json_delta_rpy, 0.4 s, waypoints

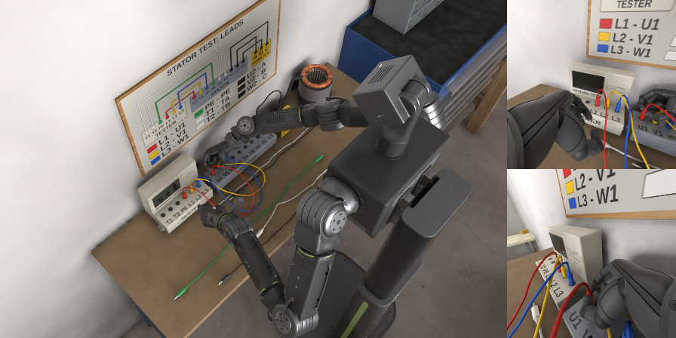R 548 154 916, -36 62 -70, 87 50 1, 2, tips 16 27 91, 16 47 92, 5 38 53, -8 36 48, -18 34 44. L 429 256 957, 44 -54 -72, -78 -63 -1, 9, tips 14 -24 91, 14 -54 92, 6 -37 62, -8 -34 55, -18 -32 50. Base. Camera -180 704 2383, 37 -38 -85, -72 -70 1

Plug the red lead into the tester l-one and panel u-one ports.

{"right": {"position": {"x": 0.1, "y": -0.4, "z": 2.9}, "rotation": {"roll": -0.2, "pitch": 0.6, "yaw": -0.5}, "grip": 0.11, "thumb": {"thumb_x": -1.0, "thumb_y": -3.1, "thumb_z": -1.0}, "index": {"index_x": -1.3, "index_y": 8.2, "index_z": -1.2}, "middle": {"middle_x": 0.0, "middle_y": -1.3, "middle_z": 8.8}, "ring": {"ring_x": 0.1, "ring_y": -1.3, "ring_z": 5.2}, "little": {"little_x": 0.0, "little_y": -0.1, "little_z": 4.6}}, "left": {"position": {"x": -11.4, "y": 30.1, "z": -6.0}, "rotation": {"roll": 10.3, "pitch": 3.3, "yaw": -4.1}, "thumb": {"thumb_x": -0.1, "thumb_y": -0.1, "thumb_z": 0.0}, "index": {"index_x": -0.3, "index_y": 0.1, "index_z": -0.1}, "middle": {"middle_x": 0.0, "middle_y": -0.1, "middle_z": 0.2}, "ring": {"ring_x": 0.0, "ring_y": -0.1, "ring_z": -0.5}, "little": {"little_x": 1.0, "little_y": -0.5, "little_z": -0.9}}, "base": {"forward": -0.1, "left": 0.1, "turn_left": 0.0}}
